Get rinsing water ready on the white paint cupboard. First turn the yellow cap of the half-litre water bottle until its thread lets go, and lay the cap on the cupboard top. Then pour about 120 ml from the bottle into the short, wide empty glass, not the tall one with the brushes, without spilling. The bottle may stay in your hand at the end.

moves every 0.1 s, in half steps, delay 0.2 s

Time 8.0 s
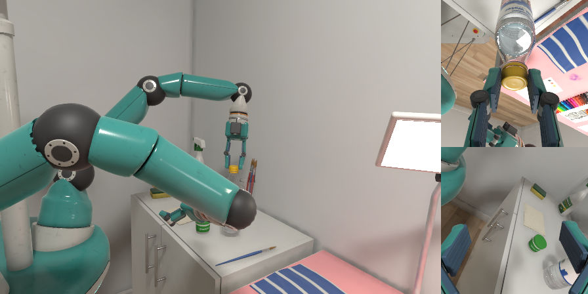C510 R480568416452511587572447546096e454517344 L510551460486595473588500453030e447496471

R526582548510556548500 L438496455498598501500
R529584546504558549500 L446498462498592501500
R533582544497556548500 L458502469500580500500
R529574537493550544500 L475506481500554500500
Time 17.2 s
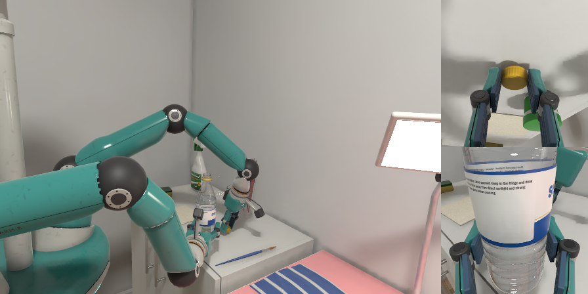C510 R495598451517500599599500483059e460537365 L513613480476595519438500421030e466518471

L498500501
hold
hold
hold
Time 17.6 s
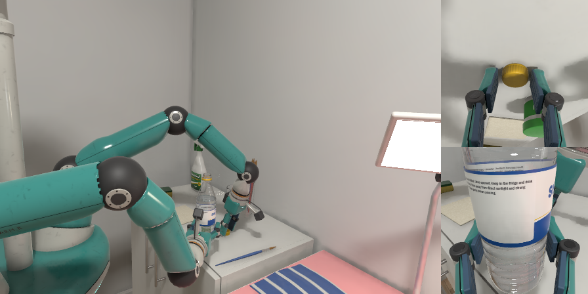C510 R495598451517500599599500483059e460537365 L513614480476595519438500421048e467519471

hold
hold
hold
L497490499
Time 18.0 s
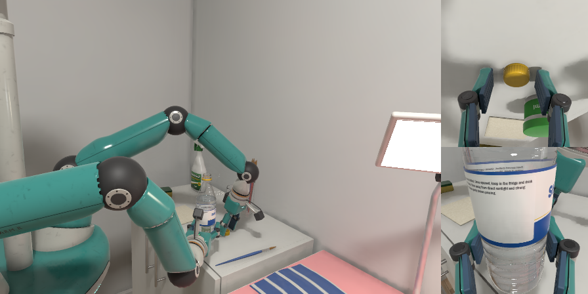C510 R495598451517500599599500483059e460537365 L513614480476595519438500421048e467519471

L497480499
L496460500496500497500
L492442502492500493500
L485432501482502482500
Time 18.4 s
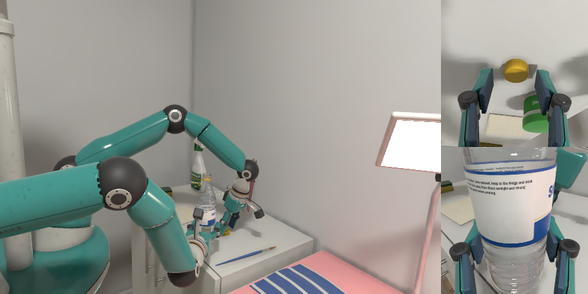C510 R495599451517500599599500483059e460537365 L512609480477596518438500421048e465516471

L479434499471504468500
L473440500456504457500
L469448495449506451500
L469456495451506450500
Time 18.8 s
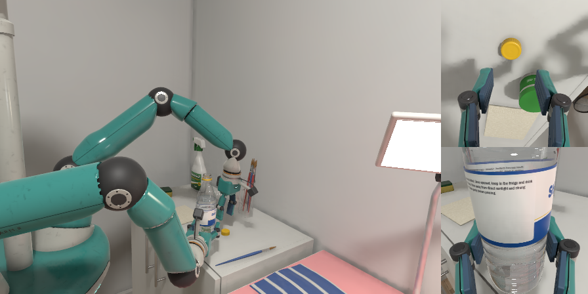C510 R495598451517500599599500483059e460537365 L509597479498600498436497423048e449500478

L471464494456504455500
L470470493456504457540
L466476490456504457540
L463478489456504457540
